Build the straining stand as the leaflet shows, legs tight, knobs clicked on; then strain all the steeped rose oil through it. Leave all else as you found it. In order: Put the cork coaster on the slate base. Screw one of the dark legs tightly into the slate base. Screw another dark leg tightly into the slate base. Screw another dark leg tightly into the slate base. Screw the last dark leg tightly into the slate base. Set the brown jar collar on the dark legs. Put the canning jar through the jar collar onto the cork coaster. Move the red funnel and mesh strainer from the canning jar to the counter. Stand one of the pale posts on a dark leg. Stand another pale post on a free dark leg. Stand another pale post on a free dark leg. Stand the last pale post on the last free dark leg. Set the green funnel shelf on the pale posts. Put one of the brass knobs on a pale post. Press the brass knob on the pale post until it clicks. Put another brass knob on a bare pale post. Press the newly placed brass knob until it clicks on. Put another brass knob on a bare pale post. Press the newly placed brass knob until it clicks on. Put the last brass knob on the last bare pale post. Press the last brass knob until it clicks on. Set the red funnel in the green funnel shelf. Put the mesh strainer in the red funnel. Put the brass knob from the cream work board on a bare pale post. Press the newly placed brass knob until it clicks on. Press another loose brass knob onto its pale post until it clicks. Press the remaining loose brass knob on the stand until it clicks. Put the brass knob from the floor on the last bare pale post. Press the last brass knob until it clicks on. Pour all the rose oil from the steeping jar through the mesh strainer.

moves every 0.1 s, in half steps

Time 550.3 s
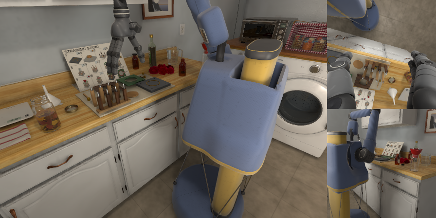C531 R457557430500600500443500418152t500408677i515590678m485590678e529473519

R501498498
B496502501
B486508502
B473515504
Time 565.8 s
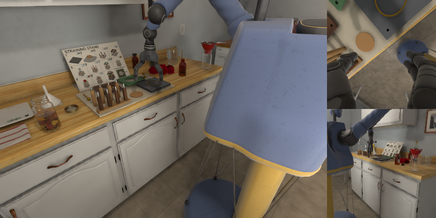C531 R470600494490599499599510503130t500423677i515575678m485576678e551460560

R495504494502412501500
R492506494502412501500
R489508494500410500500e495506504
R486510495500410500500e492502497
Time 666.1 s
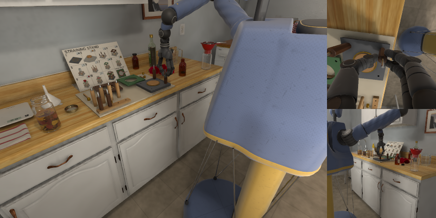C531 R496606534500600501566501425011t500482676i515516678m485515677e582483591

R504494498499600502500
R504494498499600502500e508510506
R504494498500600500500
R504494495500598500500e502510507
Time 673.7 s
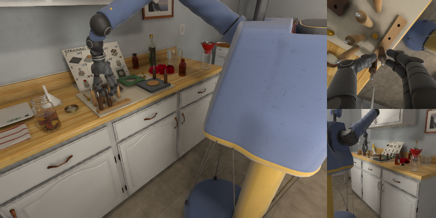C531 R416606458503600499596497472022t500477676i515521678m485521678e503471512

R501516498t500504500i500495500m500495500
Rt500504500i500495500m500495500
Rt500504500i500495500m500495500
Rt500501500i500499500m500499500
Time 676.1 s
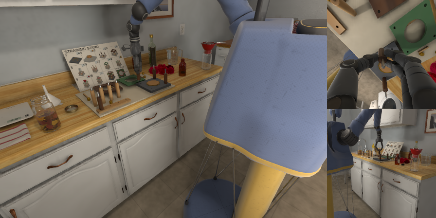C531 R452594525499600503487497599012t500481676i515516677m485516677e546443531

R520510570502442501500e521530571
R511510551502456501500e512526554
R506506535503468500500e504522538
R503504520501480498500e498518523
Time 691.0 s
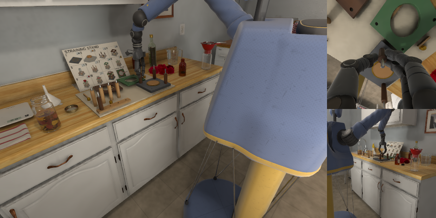C531 R452606535499600500519500598014t500481677i515517678m485517678e548465562

R500498497500558500500t500524489m500484493
R498498499500586500500t500526487i500481492m500483492
R500496500500602500500t500528486i500478491m500481492e497532528
R500496500500604500500t500530484i500476490m500479491
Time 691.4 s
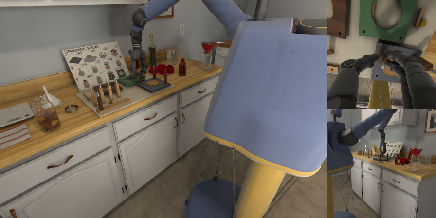C531 R451606535499600500572500569011t500482677i515516678m485515677e548470566

R500496500500604500500
R500496500500604500500i500477490m500480491e498534526
R502496501500604500500
R502496501500604500500e500532523
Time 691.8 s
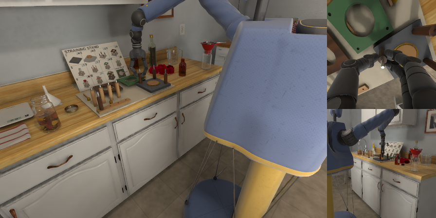C531 R451606536499600501600501501011t500482677i515516678m485515677e548476572

R502496501499604502500
R504496501499604502500e500530523
R504496501500604500500
R503496500500604500500
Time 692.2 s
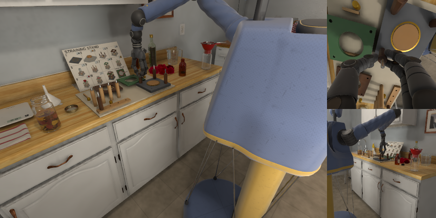C531 R451606536499600501574501433011t500482677i515516678m485515677e548482576

R504496498500604500500e501530518
R505496496499602502500
R505496496500602500500e501526516
R505496496498600499500
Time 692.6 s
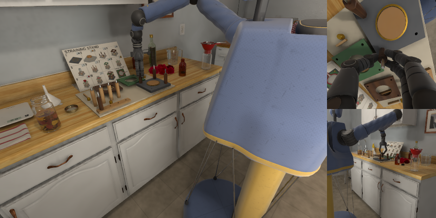C531 R451606537499600501509501400011t500482676i515516678m485515677e549487580

R504496495500600500500e499524514
R505496494499598502500
R505496494500600500500
R505496494500600500500e498526513
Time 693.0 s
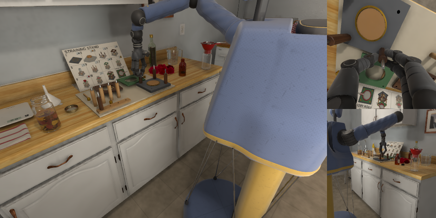C531 R452606537499600501441500419011t500482676i515516678m485515677e548493583

R503496492500600500500e497520510
R503496492499598502500e499524512
R503496492500598500500e497524510
R502496494500600500500e496524509
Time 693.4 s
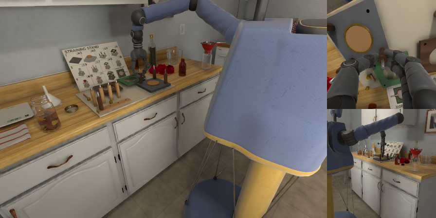C531 R452606536499600501405499468011t500482676i515516678m485515677e548497585

R500496493500586500500
R500496493500548500500
hold
hold
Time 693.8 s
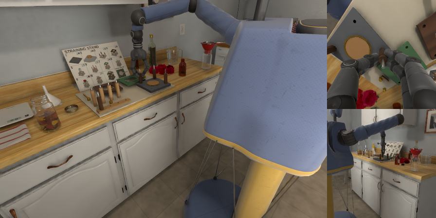C531 R452606536499600501400499508011t500482676i515516678m485515677e548499586

Rt500526487i500480491m500482492e501490496
R501496496500496500500t500511496i500491497m500492497e503482492
R501496496500488500500t500499500i500501500m500501500e502486494
R501496496500476500500t500498500i500502500m500502500
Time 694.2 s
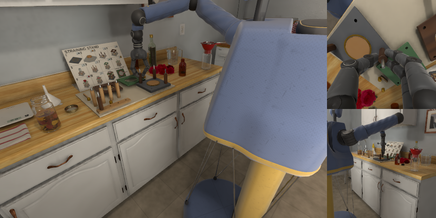C531 R452606536499600501400499503014t500481677i515518678m485517678e548496585

R500496497500446500500t500497500i500502500m500503500
R500496497500418500500t500497500i500503500m500503500e500486493
R500496497503402500500t500496500i500504500m500504500
R500496497503400500500t500496500m500505500e498480489
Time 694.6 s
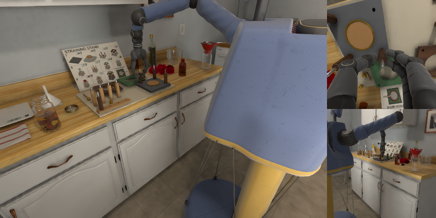C531 R452606536499600501415500447022t500477677i515522678m485521678e548493583

R501498498500400500500t500498500m500503500
R500496500500400500500e502482491
R500498500500402500500
R497498498503402500500e496478485
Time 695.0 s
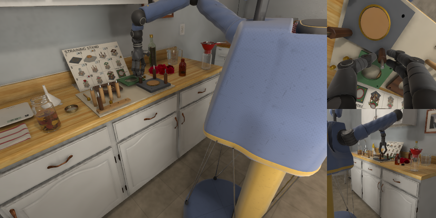C531 R452606536499600500471500404025t500475677i515523678m485523678e549489581

R497498498503400500500
R498494496500398500500e498476483
R500496497500398500500
R500496497502396501500e498476483
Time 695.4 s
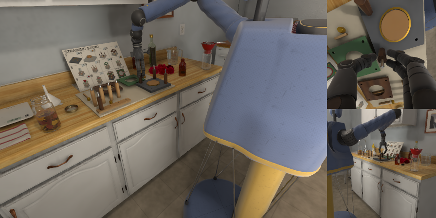C531 R451606537499600500542501409025t500475677i515523678m485523678e549483577

R499498494502396501500
R499498494501396498500e496474479
R499496494501396498500
R499496494502396501500
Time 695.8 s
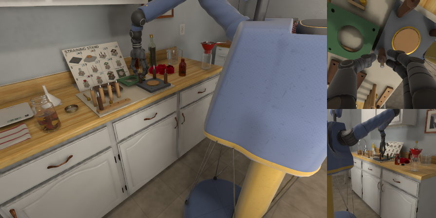C531 R451606536500600501593500463025t500475677i515523678m485523678e548477573

R501496496502396501500e499476482
R501498496500396500500
R501498496500396500500e495472474
R501496496500398500500
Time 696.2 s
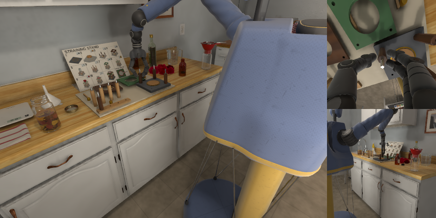C531 R451606536499600500593500536025t500475677i515523678m485523678e548471568

R502496494502398501500
R502496494502396501500
R502498497502396501500e494474471
R502496497501396498500
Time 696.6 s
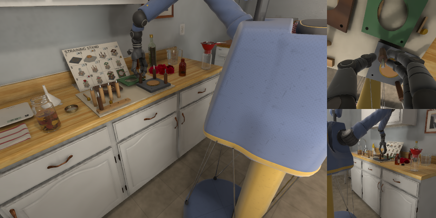C531 R451606536499600501544500590025t500475677i515523678m485523678e547465562

R502496497501416498500
R502498497500454500500
hold
R501498498
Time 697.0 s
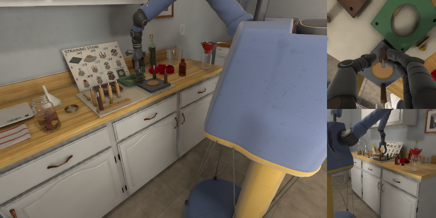C531 R452606535499600500515500599025t500475677i515523678m485523678e547462559

hold
Rt500506500i500495500m500495500
R501496496500502500500e497512510
Rt500506500i500495500e498516516
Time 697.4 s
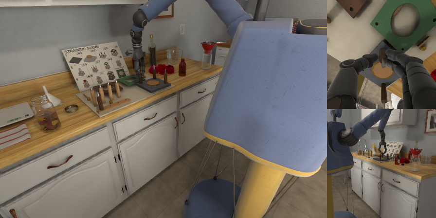C531 R452606535499600500516500599017t500480677i515520678m485520678e547463559

R501498498500504500500t500506500i500499500m500495500
R500498497500506500500t500505498i500496498m500497499
R500498497502506501500t500516493i500487495m500489496
R500498497502510501500t500525487i500479492m500481492
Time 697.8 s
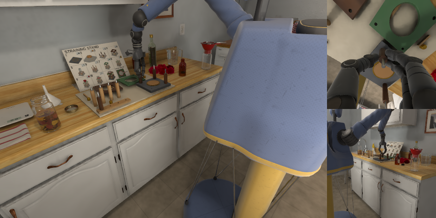C531 R452606535499600501520500598013t500483676i515519678m485518678e547464561

R501496498500518500500t500520490i500483493m500484493
R501496498500538500500t500520491i500483494
R498496499500568500500t500521490m500485494
R498496499500592500500t500525488i500480492m500483493
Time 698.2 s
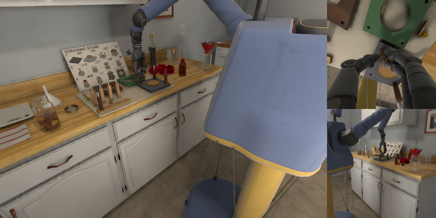C531 R451606535499600501553500585012t500483676i515518678m485517677e547467564

R500496500500602500500t500527486i500478491m500480492e500532527
R500496500500604500500t500529485i500477490m500479491
R501496498500604500500e500532527
R503496500499604502500
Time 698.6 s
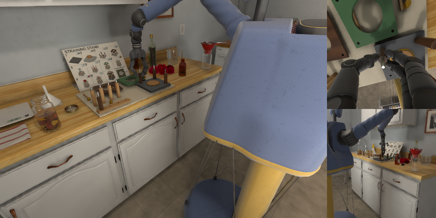C531 R451606536499600501597501526011t500483676i515517678m485516677e548473569

R503496500499602502500e501532526
R503496500498602499500
R504496498498602499500e497530520
R504496498500604500500
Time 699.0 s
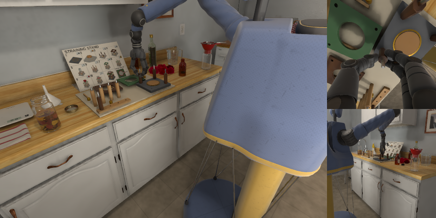C531 R451606536499600500589501454011t500483676i515517677m485516677e548479574

R505496496500604500500
R505496496500602500500e502530521
R505496496499602502500
R505496496500604500500e501528518
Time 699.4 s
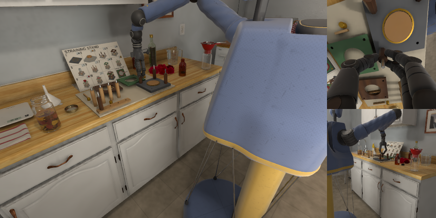C531 R451606537499600501534501406011t500483676i515517677m485516677e548485578

R505496496500604500500
R505496494500602500500e498528516
R505496494499602502500e500528517
R505496494499600502500e499526514
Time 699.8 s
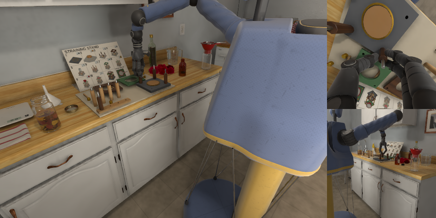C531 R452606537499600501462500408011t500483676i515517677m485516677e549490581

R503496492500600500500e498526513
R503496492498600499500e498526513
R503494492499598502500e498526513
R502496491499598502500e499524512
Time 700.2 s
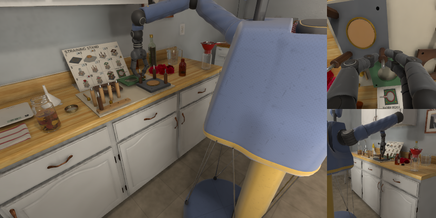C531 R452606536499600501410499456011t500483676i515517677m485516677e548494584

R500496493500598500500e496524509
R500494493500594500500
R499494494500562500500
R499494494500526500500
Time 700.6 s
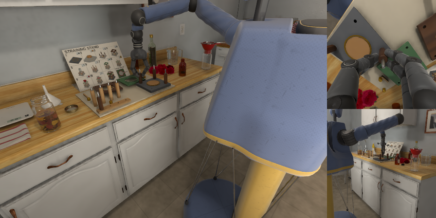C531 R452606536500600501400500508011t500483676i515517678m485516677e548498585

hold
hold
Rt500524488i500482493m500484493e502490497
R500494497500494500500t500509497i500493498m500494498e503482492
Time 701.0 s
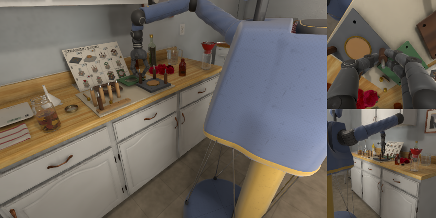C531 R453606536500600500400500509011t500483676i515517678m485516677e548498585

R500494497500488500500t500499500i500501500m500501500e502484494
R500496497502476501500t500498500i500502500m500502500
R500496497502448501500t500497500i500503500m500503500
R500496497500420500500t500497500i500504500m500504500e500486493
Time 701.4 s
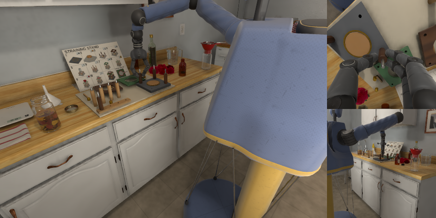C531 R452606536499600501402499482018t500479677i515520678m485519678e548495584

R500496497500404500500t500497500
R501498498501398498500t500498499i500501499e501480488
R501498498501396498500
R498496499502398501500i500500499e501480488
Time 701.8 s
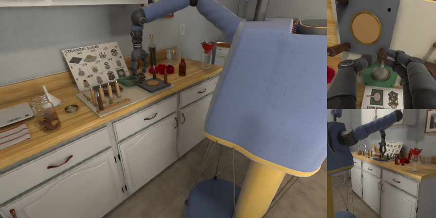C531 R452606536500600500439500421022t500477676i515522677m485522678e548490581

R498496499502398501500t500499500i500501500m500501500
R500498500500396500500i500501501e498478486
R498498496501396498500i500501501m500501500
R498498496503398500500
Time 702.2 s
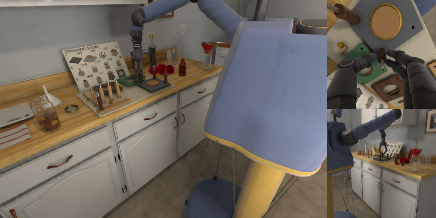C531 R452606536500600501509501400024t500476676i515523678m485522678e548485578

R498496496502398501500e499478484
R500496497500398500500
R501496496500398500500e496476482
R499496494500396500500
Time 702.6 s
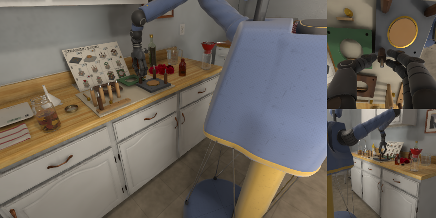C531 R451606536499600500573501432024t500476676i515523678m485523678e548479574

R498498496502396501500e496474479
R500498497502398501500
R501496496502398501500
R502496494501398498500e495476476
